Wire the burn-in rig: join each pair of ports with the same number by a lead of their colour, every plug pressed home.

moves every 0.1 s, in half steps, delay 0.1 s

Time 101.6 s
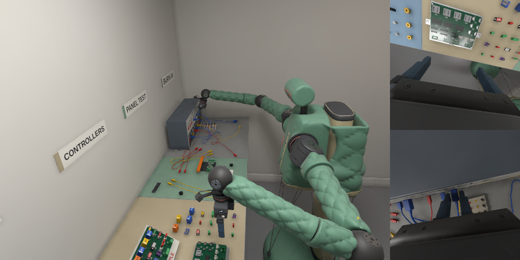C524 R489708798459591509520500598024e635682778 L514690433500600500520500598110e622685391

R503494499
R508482498
R518466498500502500500
R538454497500508500500
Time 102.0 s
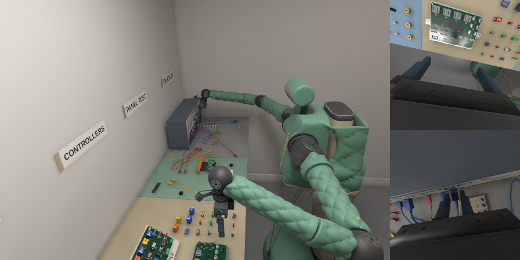C524 R490706798459591509520500598024e636681778 L514690433500600500520500598110e622685391

R558452496500518500500
R570468499499528502500
R577486501499536502507
R577502504500540500500
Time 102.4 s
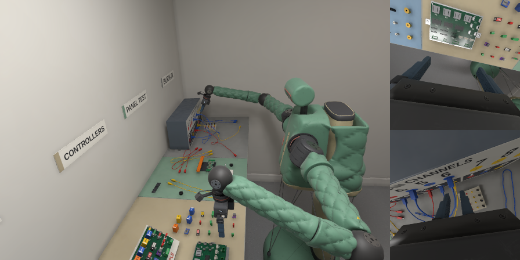C524 R503698797460591515535500594024e649678780 L514690433500600500520500598110e622685391

R574506504500540500500
R573506503498538499500
R575506503498538499500
R577506504500540500500
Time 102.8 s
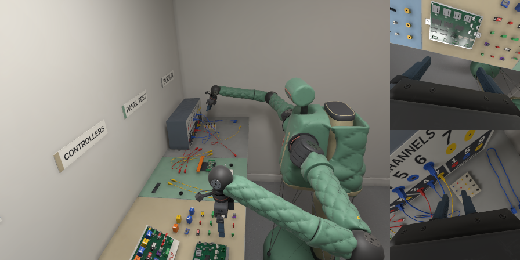C524 R518700798467591525561500579031e662676780 L514690433500600500520500598110e622685391

R575504503500540500500
R575504503500540500500
R575506503500540500500
R575508503498540499500
